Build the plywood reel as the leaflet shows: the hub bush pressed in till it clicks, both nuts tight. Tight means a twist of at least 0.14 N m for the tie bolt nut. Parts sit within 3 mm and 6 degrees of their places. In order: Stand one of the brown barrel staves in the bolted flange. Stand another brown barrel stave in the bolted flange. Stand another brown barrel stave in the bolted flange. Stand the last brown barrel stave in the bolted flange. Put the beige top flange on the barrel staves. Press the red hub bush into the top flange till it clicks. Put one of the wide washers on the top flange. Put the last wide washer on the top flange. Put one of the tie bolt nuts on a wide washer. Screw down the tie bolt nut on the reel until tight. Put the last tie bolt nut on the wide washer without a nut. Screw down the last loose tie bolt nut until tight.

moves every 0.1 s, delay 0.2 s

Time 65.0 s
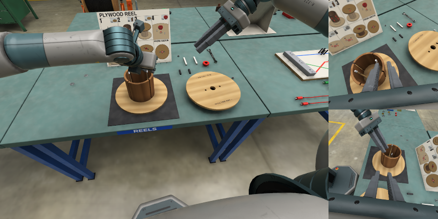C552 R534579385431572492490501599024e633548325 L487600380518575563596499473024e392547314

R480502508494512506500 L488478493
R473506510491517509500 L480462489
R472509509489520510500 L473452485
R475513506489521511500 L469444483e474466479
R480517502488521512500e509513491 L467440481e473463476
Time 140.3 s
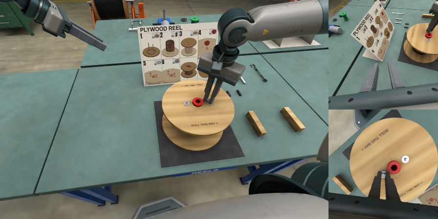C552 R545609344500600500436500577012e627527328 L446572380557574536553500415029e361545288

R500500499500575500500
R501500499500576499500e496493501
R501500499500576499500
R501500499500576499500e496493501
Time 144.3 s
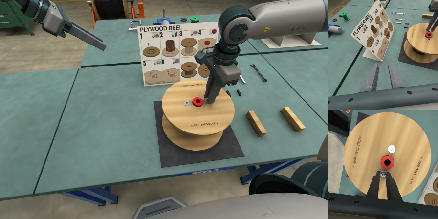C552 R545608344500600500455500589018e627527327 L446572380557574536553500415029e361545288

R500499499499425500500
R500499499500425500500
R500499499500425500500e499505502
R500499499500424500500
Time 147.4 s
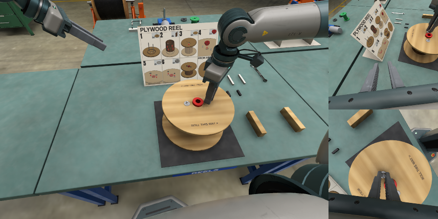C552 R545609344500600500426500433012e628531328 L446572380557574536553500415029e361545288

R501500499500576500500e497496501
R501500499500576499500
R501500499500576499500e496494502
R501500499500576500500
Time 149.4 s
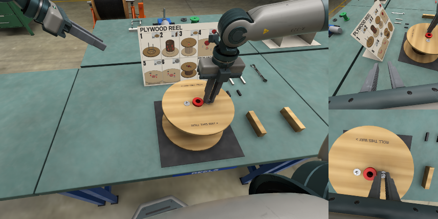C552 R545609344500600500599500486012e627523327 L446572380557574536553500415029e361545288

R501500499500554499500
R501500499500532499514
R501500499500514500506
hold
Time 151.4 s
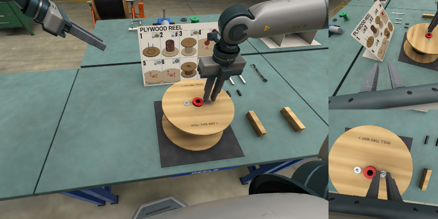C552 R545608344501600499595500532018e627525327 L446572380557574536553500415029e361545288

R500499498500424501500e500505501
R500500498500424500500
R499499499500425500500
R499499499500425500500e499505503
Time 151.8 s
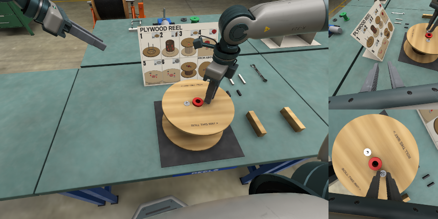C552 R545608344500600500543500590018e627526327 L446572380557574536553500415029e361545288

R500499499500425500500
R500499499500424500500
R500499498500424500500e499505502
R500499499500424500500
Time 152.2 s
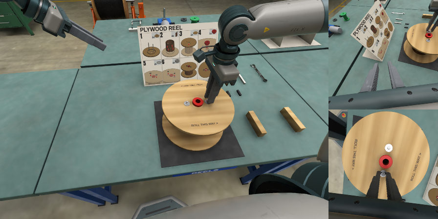C552 R545608344500600500465500594018e628528328 L446572380557574536553500415029e361545288

R500499499500424500500e500503501
R500499499500425500500
R500499499500425500500
R500499499500425500500e499504502
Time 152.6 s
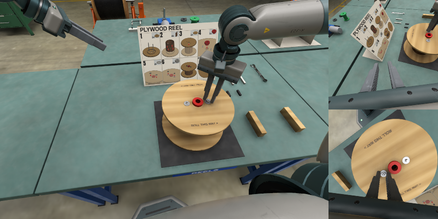C552 R545608344500600500408500539018e628529328 L446572380557574536553500415029e361545288

R500499499500424500500
R500499499500424500500
R500500498500424500500e498503502
R500500498500428500500
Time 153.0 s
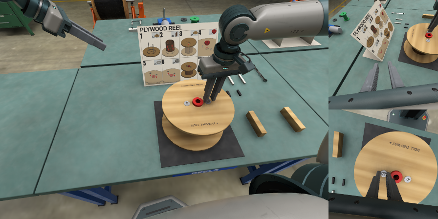C552 R545608344500600500408500461018e628531328 L446572380557574536553500415029e361545288

R500499499500447500500
R499499499500468500500
R500502499
R500505499
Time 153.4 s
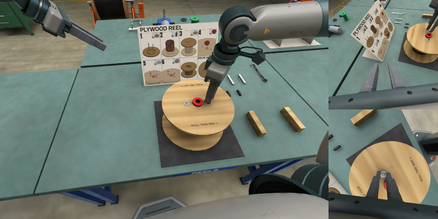C552 R545608344500600500455500411018e628532328 L446572380557574536553500415029e361545288

R500505499
hold
hold
R500500498500501500482
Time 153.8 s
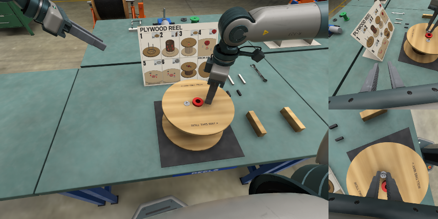C552 R545609344500600499462499407018e628533328 L446572380557574536553500415029e361545288

hold
hold
R500499499
hold
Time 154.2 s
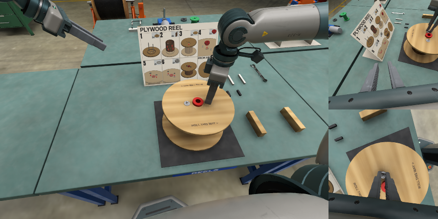C552 R545609344500600499462499408012e629533328 L446572380557574536553500415029e361545288

hold
R500499499501522499500
R500499499501544499500e497497502
R500499499501564499500
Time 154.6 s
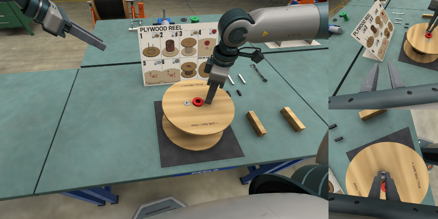C552 R545609344500600499459499409012e628533328 L446572380557574536553500415029e361545288

R500499499500572500500e499495500
R500499499500574500500
R500499500500575500500
R500500500500575500500e497495501
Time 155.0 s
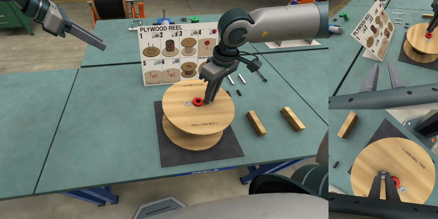C552 R545609344500600500409500457012e628532328 L446572380557574536553500415029e361545288

R500500500500576500500
R501500500501576499500
R501500500501576499500e497495501
R501500500500576499500
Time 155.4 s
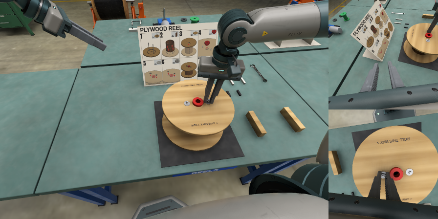C552 R545610344500600499407500536012e628531328 L446572380557574536553500415029e361545288

R501500500500576500500
R501500500500576500500e498495500
R501500499501576499500
R501500499501576499500
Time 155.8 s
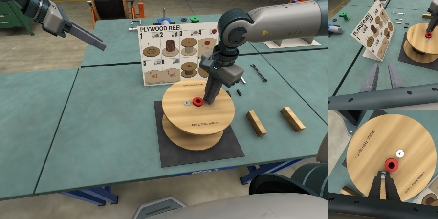C552 R545609344500600499461500592012e628529328 L446572380557574536553500415029e361545288

R502500499501576499500e497495501
R502500499500575499500
R502500499500575500500e497494500
R501500499500576500500
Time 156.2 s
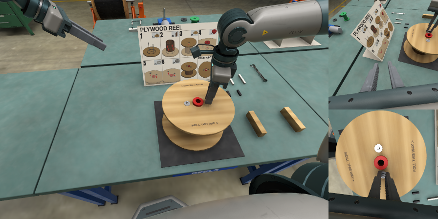C552 R545609344500600500540500592012e628528328 L446572380557574536553500415029e361545288

R501500498500576499500
R501500498500576499500e498494501
R501500498500576499500
R501500498500576499500
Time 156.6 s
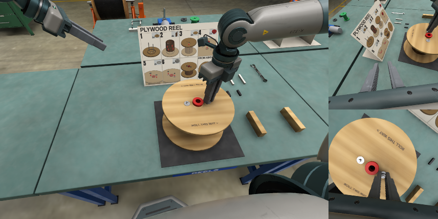C552 R545610344500600500594500535012e627526328 L446572380557574536553500415029e361545288

R501500498500575500500e497493500
R501500498500575500500
R501500498500572500500
R500500498500553499500
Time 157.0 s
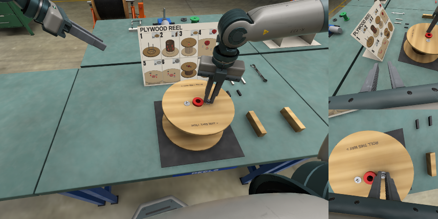C552 R545610344500600500590500457012e627524327 L446572380557574536553500415029e361545288

R500500498500532499515
R500500498499514499506
R500499499500505500500
hold
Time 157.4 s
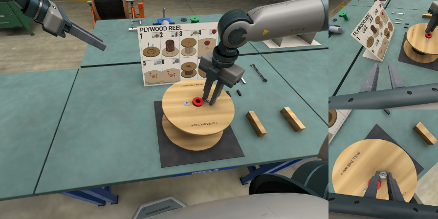C552 R545610344500600500561500421018e626524327 L446572380557574536553500415029e361545288

R500498499
R500495499
R500492499
R500492499
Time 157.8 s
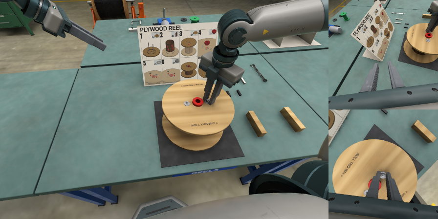C552 R545610344500600500560500420018e627524327 L446572380557574536553500415029e361545288

R500494499500496500500
R500497499500477500500e498499501
R500498499500455500500
R500499499500438500500
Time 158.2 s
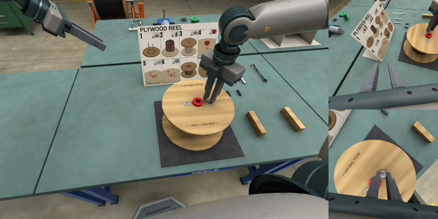C552 R545608344500600500564500423018e627523327 L446572380557574536553500415029e361545288

R500499499500429500500e499505502
R500500499500426500500
R500499499500425500500
R500499499500425500500e500505502
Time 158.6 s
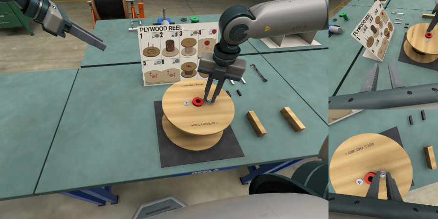C552 R545608344500600500598500482018e627524327 L446572380557574536553500415029e361545288

R500499499500424500500
R500500499500424500500
R500500498500424500500e499505502
R500499499500425500500
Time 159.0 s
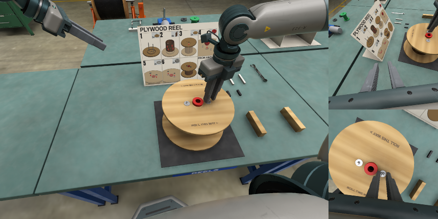C552 R546608344500600500581500558018e628526327 L446572380557574536553500415029e361545288

R500499499499425500500
R500499499499425500500e500504502
R500499499499424500500
R500499499500424500500
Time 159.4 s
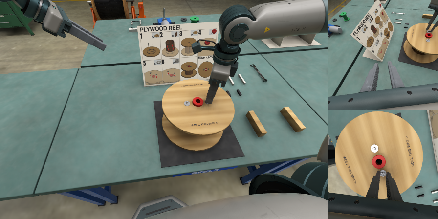C552 R546608344500600500514500599018e628528328 L446572380557574536553500415029e361545288

R499499498500424500500e499506503
R499499498500424500500
R500499498500424500500e499504502
R500499499500424500500
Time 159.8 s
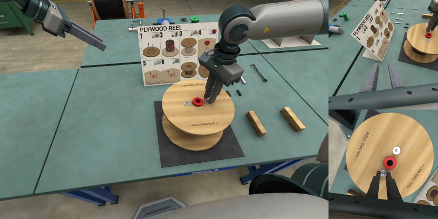C552 R545608344500600500438500579018e628530328 L446572380557574536553500415029e361545288

R500499499500425500500e500502501
R500499499500425500500
R500499499500425500500
R500499499500424500500e499505502
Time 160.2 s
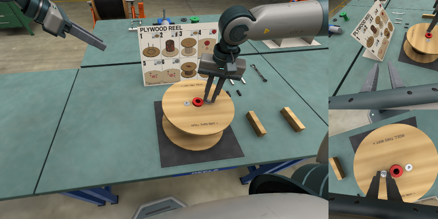C552 R545608344500600500401500510018e628531328 L446572380557574536553500415029e361545288

R500499499500424500500
R500499499500424500500
R500499499500428500500e498503502
R500500499500447500500
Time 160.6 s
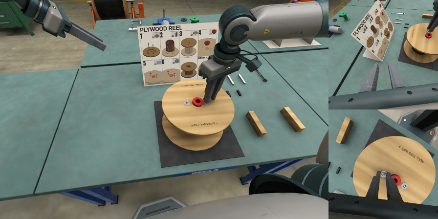C552 R546608344500600500424500435018e629533328 L446572380557574536553500415029e361545288

R499500499500469500500
R499503499
R500506499
R500506499
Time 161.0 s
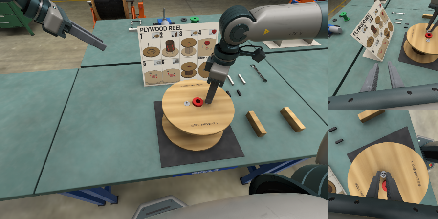C552 R545608344500600500460500408018e629533328 L446572380557574536553500415029e361545288

hold
hold
R500500498500500500482
hold
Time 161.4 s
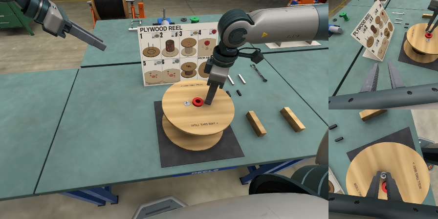C552 R545610344500600500461500408018e628534328 L446572380557574536553500415029e361545288

hold
R500499499
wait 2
R500499499500522500500
R500499499500544500500
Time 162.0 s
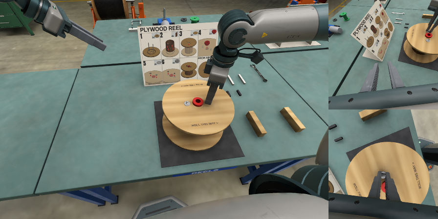C552 R545610344500600500461500408012e629534328 L446572380557574536553500415029e361545288

R500499499500564500500e499496500
R500499499500572499500
R500499499500574499500
R500499499500575499500e496495502
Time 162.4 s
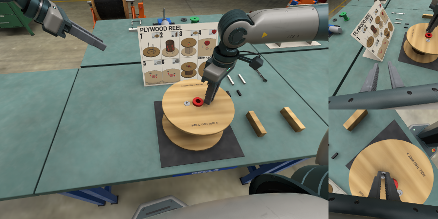C552 R545610344500600500420499440012e629533328 L446572380557574536553500415029e361545288

R500499500501575499500
R500499500501576499500
R501499500501576499500e498495501
R501499500501576500500
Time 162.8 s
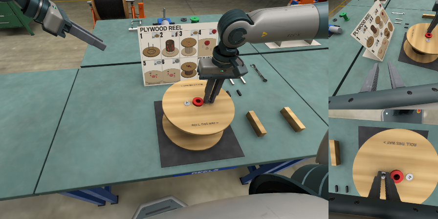C552 R545610344500600499401500516012e628532329 L446572380557574536553500415029e361545288

R501499500501576500500
R501499500500576500500e498495500
R501499499500576500500
R501499499500575499500
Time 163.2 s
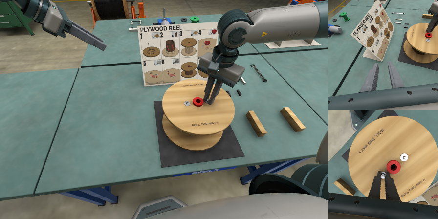C552 R545610344500600500444500583012e628531328 L446572380557574536553500415029e361545288

R501499499500575499500e498495501
R501499499500575499500
R501499499501576499500e498495501
R501499499501576499500
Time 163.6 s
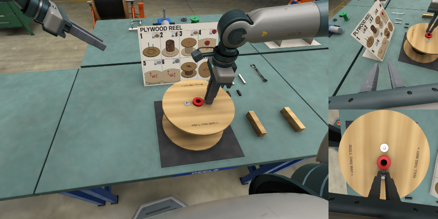C552 R545610344500600499520501598012e628530328 L446572380557574536553500415029e361545288

R501499499500576499500e497494501
R501499498500576499500
R501499498500576499500e497493501
R501499498500575499500
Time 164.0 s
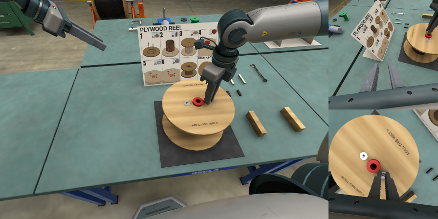C552 R545610344500600500585500553012e628528328 L446572380557574536553500415029e361545288

R501499498500575499500e497494501
R501499498500575499500
R501499498500576499500e497494501
R501499498500572499500
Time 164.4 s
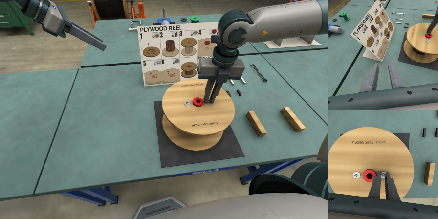C552 R545610344500600500597500476012e627527328 L446572380557574536553500415029e361545288

R500499498500554500500
R500499498500531500515
R500499498500513500506
hold
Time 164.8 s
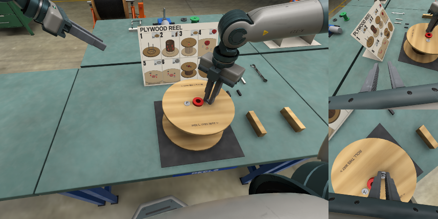C552 R546610344500600500564500423024e627526327 L446572380557574536553500415029e361545288

hold
hold
R500495500
R500491500
hold
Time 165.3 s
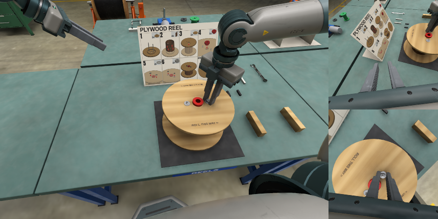C552 R545610344500600500561500421018e627526327 L446572380557574536553500415029e361545288

R500494499500497500500
R500497499500478500500e498498501
R500498499500456500500
R500499499500438500500
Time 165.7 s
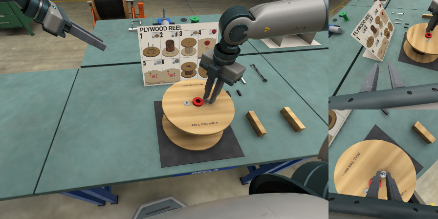C552 R546608344500600500565500424018e627525327 L446572380557574536553500415029e361545288

R500499499500429500500e498504503
R500499499500426500500
R500499499500425500500
R500499498500425500500e500505502
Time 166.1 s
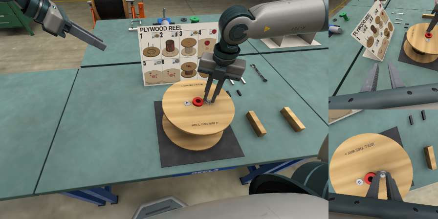C552 R546608344500600499598500482018e627526327 L446572380557574536553500415029e361545288

R500499498500424500500
R500499498500424500500e501503501
R500499499500424501500
R500499499500425501500
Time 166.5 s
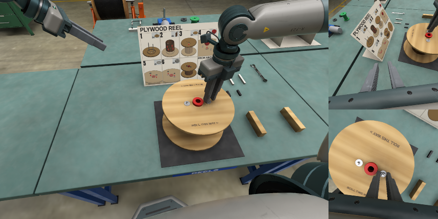C552 R546608344501600500581500559018e628528328 L446572380557574536553500415029e361545288

R500499499500425501500e500506501
R500499499500424500500
R499499499500424500500
R499499499500424500500e498504503
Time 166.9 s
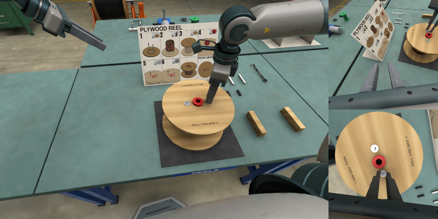C552 R546608344500600500514500599018e628529328 L446572380557574536553500415029e361545288

R500499499500425500500
R500499499500425500500
R500500498500424500500e499505502
R500500498500424500500
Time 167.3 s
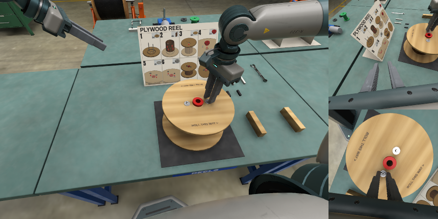C552 R546608344500600500438500579018e628531328 L446572380557574536553500415029e361545288

R500499499500424500500e497502502
R500499499500424500500
R500499499500424500500
R500499499500425500500e498503502
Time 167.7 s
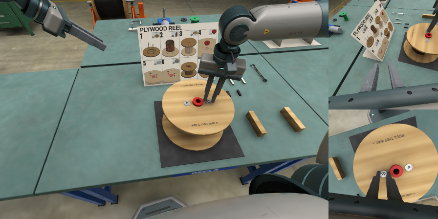C552 R546608344500600500400500510018e629532328 L446572380557574536553500415029e361545288

R500499499500425500500
R500499499500425500500
R499499499500428500500e497503503
R500499499500446500500
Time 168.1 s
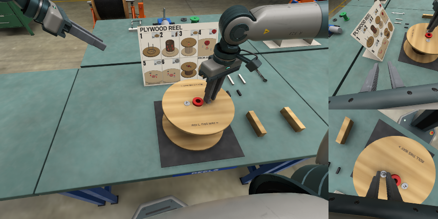C552 R546608344500600500424500435018e629533328 L446572380557574536553500415029e361545288

R500500499
R500503499
R500507498
R500507498
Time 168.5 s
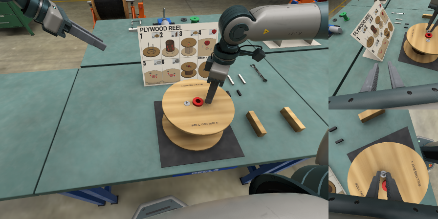C552 R546608344500600500461500408018e629534328 L446572380557574536553500415029e361545288

hold
hold
R500500499500500500482
hold
